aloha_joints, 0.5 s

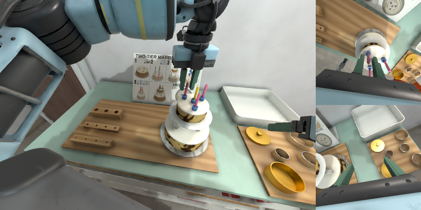R joints 99 58 -45 136 66 -104 64, 477 -266 226, 60 0 -80, -1 -100 -1, 88. L joints 146 13 -96 77 -65 96 -93, 530 39 275, 0 -1 -100, 39 -92 0, 23. Torso joints 366. Base. Head 20 43. Camera 207 28 472, 69 25 -68, 34 -94 0
[2.548, 0.235, -1.673, 1.344, -1.138, 1.672, -1.629, 0.21, 1.732, 1.013, -0.779, 2.375, 1.145, -1.807, 1.122, 0.80, 0.366, 0.000, 0.000, 0.000, 0.346, 0.750]

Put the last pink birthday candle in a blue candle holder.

[2.644, 0.376, -1.642, 1.476, -1.068, 1.744, -1.612, 0.37, 1.731, 1.013, -0.780, 2.374, 1.143, -1.806, 1.121, 0.80, 0.366, 0.000, 0.000, 0.000, 0.345, 0.750]
